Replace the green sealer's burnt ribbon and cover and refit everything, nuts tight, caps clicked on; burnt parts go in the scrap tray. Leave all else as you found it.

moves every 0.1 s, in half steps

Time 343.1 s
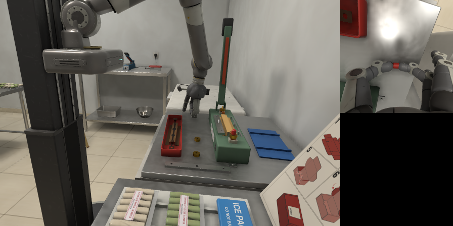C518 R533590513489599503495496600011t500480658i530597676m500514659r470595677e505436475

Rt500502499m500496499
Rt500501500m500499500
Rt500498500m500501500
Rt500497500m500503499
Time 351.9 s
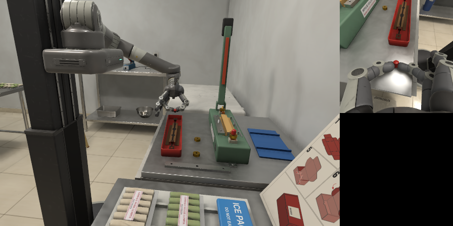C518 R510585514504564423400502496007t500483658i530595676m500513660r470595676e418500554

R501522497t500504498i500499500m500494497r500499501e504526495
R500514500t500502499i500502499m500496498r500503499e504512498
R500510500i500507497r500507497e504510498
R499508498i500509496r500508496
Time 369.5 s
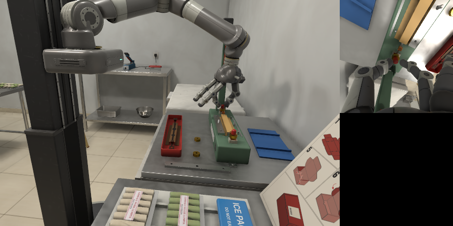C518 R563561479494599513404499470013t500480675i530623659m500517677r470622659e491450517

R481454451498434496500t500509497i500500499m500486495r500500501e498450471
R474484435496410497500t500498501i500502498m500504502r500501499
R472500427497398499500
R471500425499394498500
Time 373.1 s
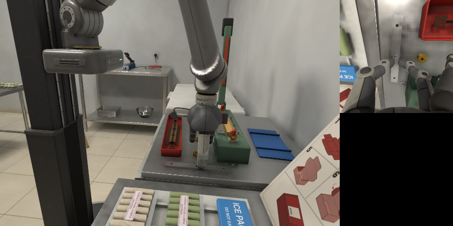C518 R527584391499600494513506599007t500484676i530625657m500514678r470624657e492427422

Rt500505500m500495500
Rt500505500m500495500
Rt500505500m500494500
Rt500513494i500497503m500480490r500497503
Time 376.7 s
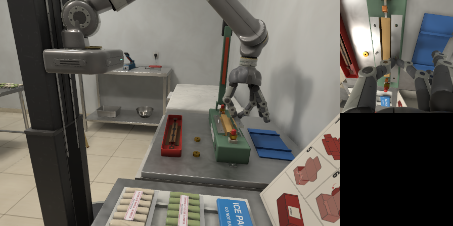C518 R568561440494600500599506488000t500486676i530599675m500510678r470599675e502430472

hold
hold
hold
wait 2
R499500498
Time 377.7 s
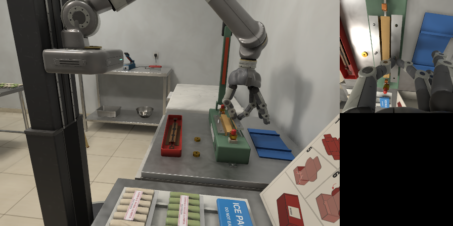C518 R568563440495600501599505488000t500486676i530599675m500510678r470599675e502431471

R500512500
R500512500
R500510500
R500508500
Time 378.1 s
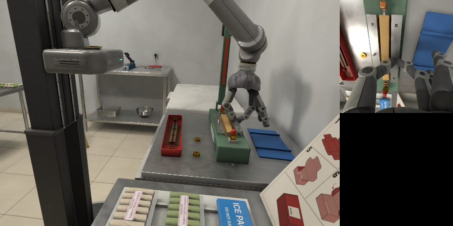C518 R568566440495600501599505488000t500486676i530599675m500510678r470599675e503432471

R500508500e506510506
R500510500
R500512500
R500510500
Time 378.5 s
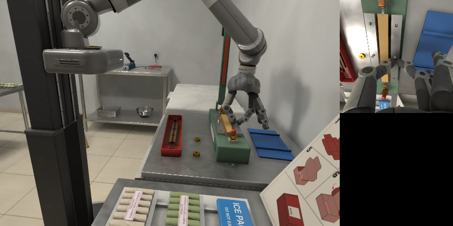C518 R568568440495600501599505488000t500486676i530599675m500510678r470599675e504434472

R500508500
R500506500
hold
hold
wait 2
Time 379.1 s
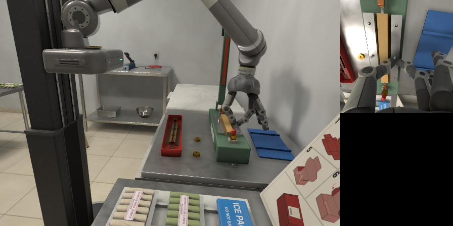C518 R568569440495600501599505488000t500486676i530599675m500510678r470599675e504435472

hold
hold
Rt500533479i500502498m500454465r500503498
Rt500520489i500512493m500471482r500512493
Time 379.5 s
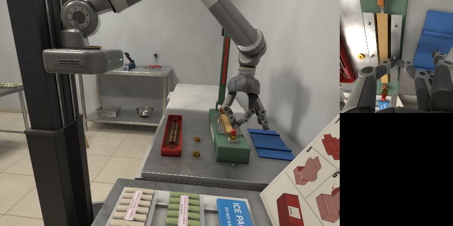C518 R568569440495600501599505488000t500486676i530599675m500510678r470599675e504435472

Rt500504497i500516490m500495496r500519487
Rt500498500i500516489m500505500r500517489
Ri500513490m500506501r500513490
Rt500497500i500511491m500506501r500509492
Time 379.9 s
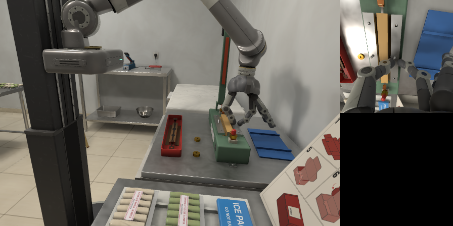C518 R568569440495600501599505488005t500485676i530620661m500514678r470621661e505435472

Rt500497500m500503500
Rt500497500m500501500
Rm500499500
Rr500501500
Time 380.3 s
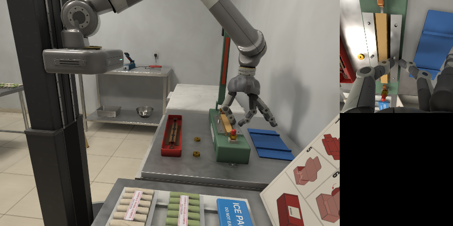C518 R568569440495600501599505488008t500484675i530624657m500515678r470624657e505435472

Rt500498501
hold
R499498498t500497501
R499488498
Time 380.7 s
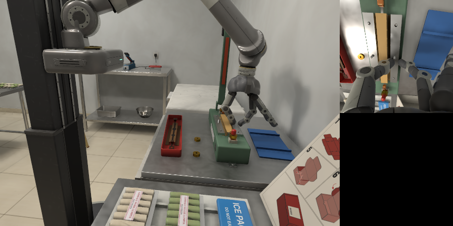C518 R568569440495600501599505488008t500483675i530624657m500515678r470625657e504435472

R496474497500502500500t500492501m500505500
R486452491500510500500t500487500m500512500
R470438478499522498500t500490500
R441456457499540498500t500495500
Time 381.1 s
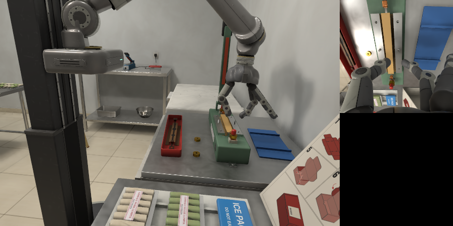C518 R565560437496600501598504480027t500473676i530625657m500524678r470625657e500427472

R414486437499558498500
R407500428498568496500
R405500429498568496500e478470489
R403500429498568496500e482476492
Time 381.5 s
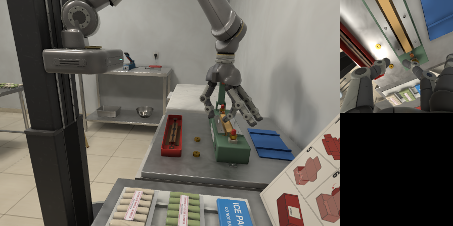C518 R545558423499600501577501436031t500472676i530625657m500526678r470625657e494419469

R406504430496566497500e486484487
R420520441497556499500
R439540453498544501500
R466558475498524501500
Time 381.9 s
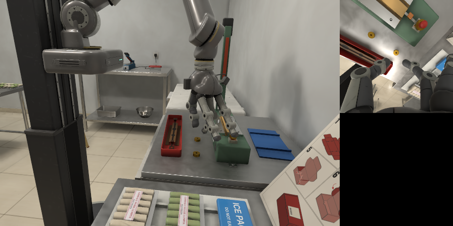C518 R526564409501600499540499409032t500472676i530625657m500526678r470625657e493418465

R489568492498508501500
R499570498
R500566500
R500540500
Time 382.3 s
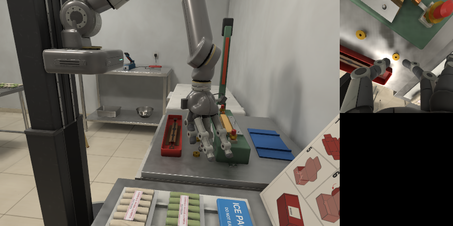C518 R526579408500600499539499408032t500472676i530625657m500526678r470625657e501427459

hold
hold
hold
hold
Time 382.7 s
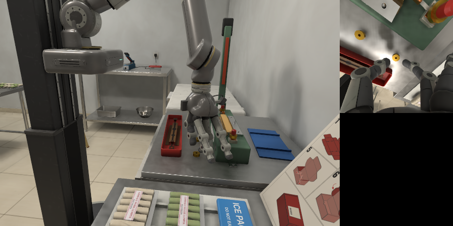C518 R526579408501600499539498408032t500472676i530625657m500526678r470625657e501428459

R500518500
R498534501
R500532500
R500522500t500505500m500496500
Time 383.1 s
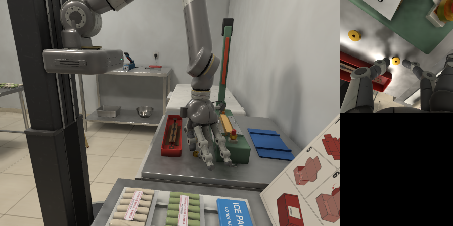C518 R526585408501600499539499408031t500472676i530625657m500526678r470625657e503431457

R498512501t500506500m500495500
R500506500t500506500m500495500
Rt500505500m500495500
Rt500505500m500495500
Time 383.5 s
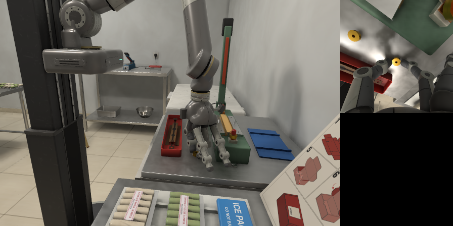C518 R526586409501600499539499408021t500477676i530625657m500521678r470625657e504432456

Rt500501500m500499500
Rt500504499i500498501m500495498r500499501
R501504497t500506497i500493506m500491496r500495505
R501492497i500493506r500491508
R500474500t500507498i500492506r500492507
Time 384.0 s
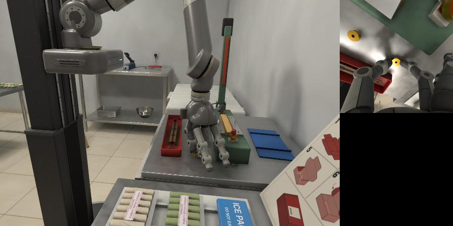C518 R526585409500600499539499408019t500477676i530621660m500519678r470622660e504432456

R500438500i500492506r500492506e476462531
R500410500i500492506r500492506
R501400502i500492505r500494504
R502402504500492500500i500492505
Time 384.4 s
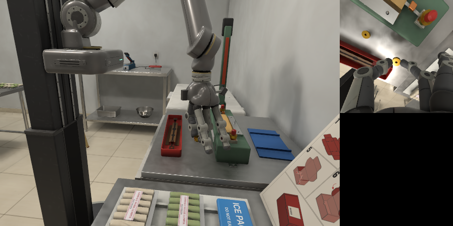C518 R526571409501600499539498408018t500478676i530611668m500520678r470610669e496421463

R519420515498460501500i500492505
R534442529498424501500i500492505r500502499
R546468539498402501500
R550490539498394501500e490488485
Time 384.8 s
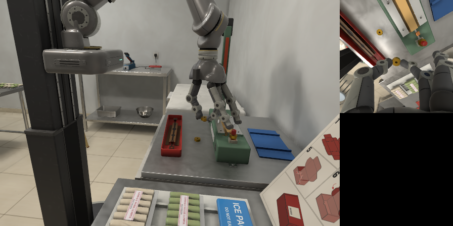C518 R532554414503600498579497439018t500478676i530600674m500520678r470605672e487411464

R551500541500394500500e499498480
R552500542501394497500e500498475
R550498541501392497500
R549498540501394497500
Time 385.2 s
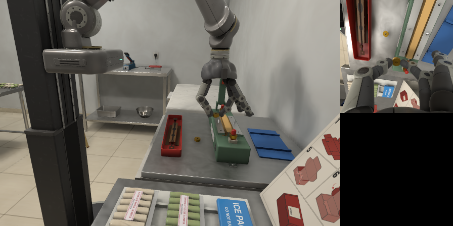C518 R542554422504600500600496507018t500478676i530599675m500520678r470607671e487411459

R550500541501394497500
R550500541501394497500
R551500541502394499500
R551500541502394499500e519522476
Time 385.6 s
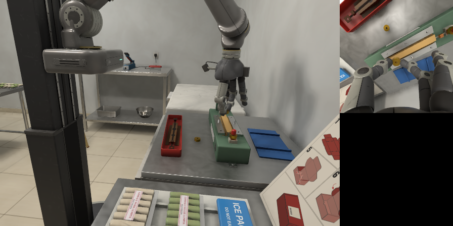C518 R555554433503600504554495584018t500478676i530599675m500520678r470607671e489413452

R550500541504394498500e521524480
R547504541504398500500
R539526531502418499500
R528548523502442499500
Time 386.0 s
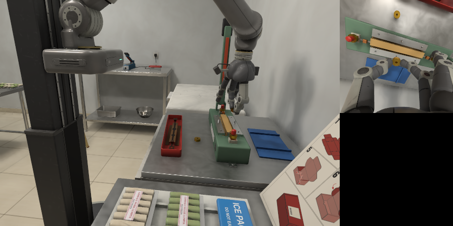C518 R565557441498600507482493598018t500478676i530599675m500520678r470607671e495420448

R516542512502470499500
R504522503
R497508499499500498500
R498504501
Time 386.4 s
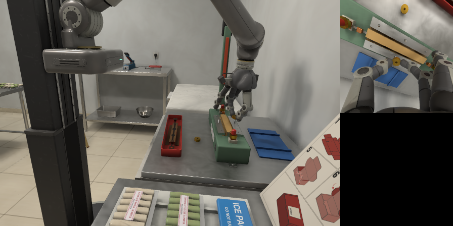C518 R567563443498600507469493595018t500478676i530599675m500520678r470607671e498425446

R500504500
R500502500
hold
hold
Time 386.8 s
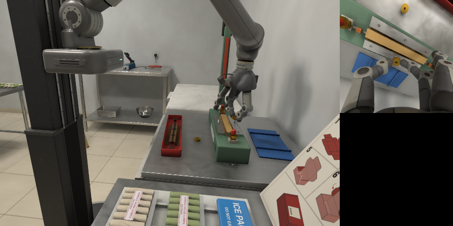C518 R567564443498600507469493595018t500478676i530599675m500520678r470607671e499425446

hold
R501500497
R501502497
R499504498
R500504500
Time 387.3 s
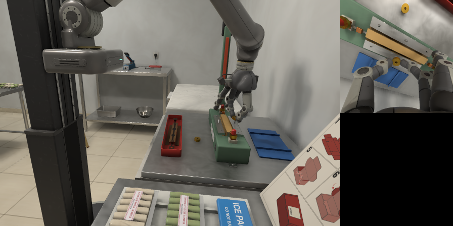C518 R567564443498600507469493595018t500478676i530599675m500520678r470607671e499425446

R500504500
R500506500500498500500
R500506500
R500506500
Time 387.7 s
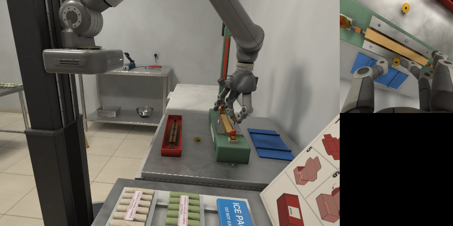C518 R567565443498600507468493595018t500478676i530599675m500520678r470607671e499426446

R500504500
hold
hold
hold
hold
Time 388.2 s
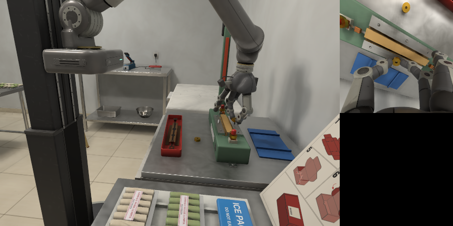C518 R567566443498600507468493595018t500478676i530599675m500520678r470607671e499426446

R500506500
R500512500500508500500
R498510501500550500500
R497502504500592500500t500505498m500494498
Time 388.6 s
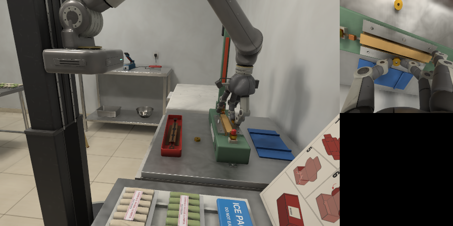C518 R567568443500600507494493600019t500478676i530599675m500520678r470607671e500427447

R496500502500610500500t500501500m500497500r500501500e498490547
R499500503500604500500t500499500m500501500
R499496503496566502500t500497500m500502500
R499492503491526505500t500502499i500526482m500498499r500517487
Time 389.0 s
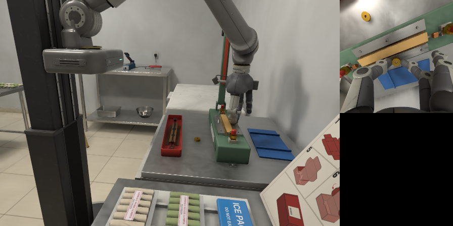C518 R567567443502600504554495584023t500476676i530600674m500522678r470608670e500426457

R501492502491508505500t500506499i500522485m500493498r500515489
R501492502493502504500t500507498i500507495m500490497r500504497
Rt500505499i500497502m500493498
Rt500504499i500498501r500495504
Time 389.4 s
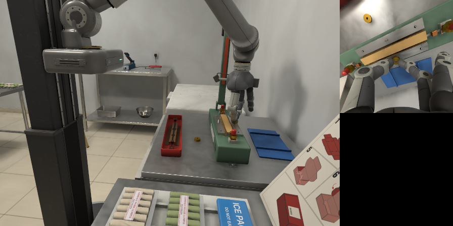C518 R567566443500600500555500583010t500481675i530611668m500514676r470616664e500426462

R500500500500500500500t500503499i500502498m500497499r500494504
Ri500501499m500496499r500493505
Ri500501499r500493505
R499504498i500502499r500493504
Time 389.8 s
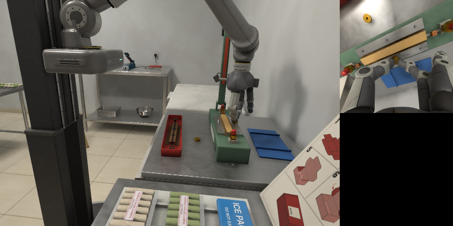C518 R567566443501600500555500583007t500483674i530606672m500514676r470608670e500426462

R499506498500508500500i500502498r500495503
R499506498501548502500r500497502
R499508498501588502500r500496502
R499508498500606500500i500504498r500497502e507518551
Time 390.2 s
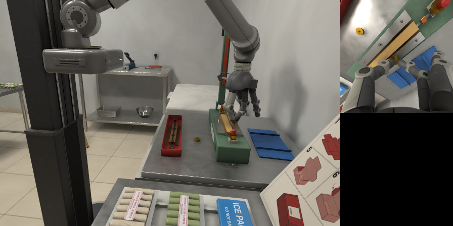C518 R567566443500600500586499551007t500483674i530603673m500513676r470602673e501427465

R497506499500612500500r500498501
R497506499500612500500r500498501
R497506499501612502500r500499500
R497506499501612502500i500499500r500499500
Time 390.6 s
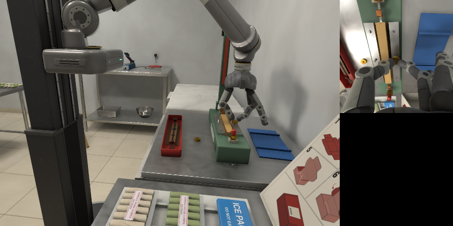C518 R567566443501600500598499479007t500484674i530608670m500514676r470600674e501431476

R497508499499610503500r500498501e505532552
R497506499498610501500i500497501r500497501e504534554
R497506499500612500500i500495503r500497501
R497506499500612500500i500494503r500497501
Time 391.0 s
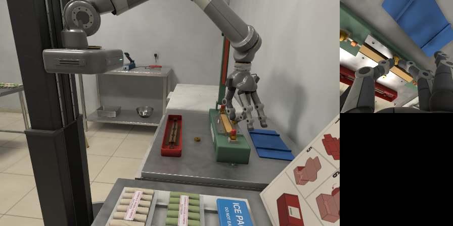C518 R567566443500600500549500413007t500484674i530604672m500514676r470597675e502437486

R498506501500610500500i500494503r500497501e503540548
R498506501500610500500
R498506501500612500500i500496502
R498506501500612500500
